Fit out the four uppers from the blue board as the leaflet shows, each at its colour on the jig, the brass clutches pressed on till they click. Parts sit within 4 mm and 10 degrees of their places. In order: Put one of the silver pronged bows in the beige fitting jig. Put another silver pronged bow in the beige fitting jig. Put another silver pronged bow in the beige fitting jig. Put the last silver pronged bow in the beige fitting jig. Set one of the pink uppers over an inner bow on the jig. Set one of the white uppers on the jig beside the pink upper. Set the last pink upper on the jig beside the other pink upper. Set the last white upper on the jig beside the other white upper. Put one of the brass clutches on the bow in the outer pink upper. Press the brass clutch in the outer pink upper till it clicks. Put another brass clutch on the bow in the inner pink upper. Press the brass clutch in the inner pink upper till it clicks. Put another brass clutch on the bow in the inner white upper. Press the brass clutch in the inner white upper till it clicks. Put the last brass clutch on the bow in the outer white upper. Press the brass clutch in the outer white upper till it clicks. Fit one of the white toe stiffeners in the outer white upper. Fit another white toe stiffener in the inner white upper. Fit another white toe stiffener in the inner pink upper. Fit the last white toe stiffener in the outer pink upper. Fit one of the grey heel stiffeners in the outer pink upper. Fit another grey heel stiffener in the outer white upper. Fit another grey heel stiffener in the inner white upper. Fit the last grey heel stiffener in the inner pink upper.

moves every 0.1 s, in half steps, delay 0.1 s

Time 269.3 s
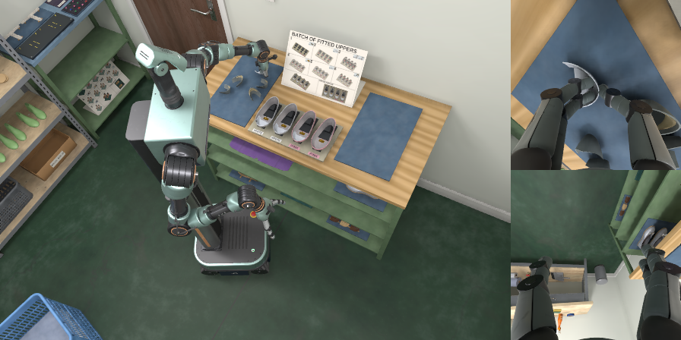C560 R467884405537593499529490595126t500425646i512574647m488574647e373861399 L454926646493597523529524407002t500510645i512490647m488491647e400831595

L500444497
L502424489500502500500
L512410473497506500500
L521410451496508502500
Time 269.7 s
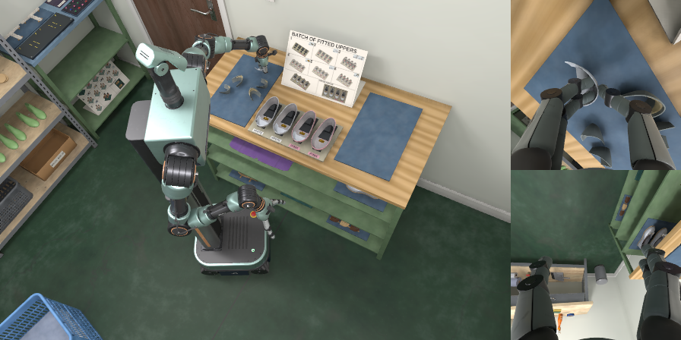C560 R467884405537593499529490595126t500425646i512574647m488574647e373861399 L455916646494597523528524407002t500510645i512490647m488491647e396821601

L533430424492512503500
L544456401490516505500
L550476388490520505500
L554490381489522503500
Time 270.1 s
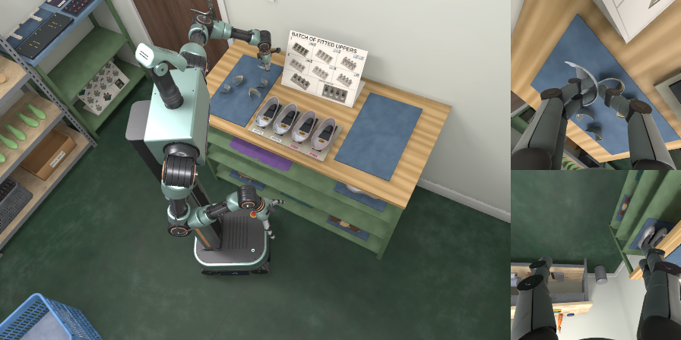C560 R467884405537593499529490595126t500425646i512574647m488574647e373860398 L462902631494598519520520404002t500510645i512490647m488491647e397805607

L553496382489520503500
L554498381489520503500
L556498382490522502500
L556498380490522502500
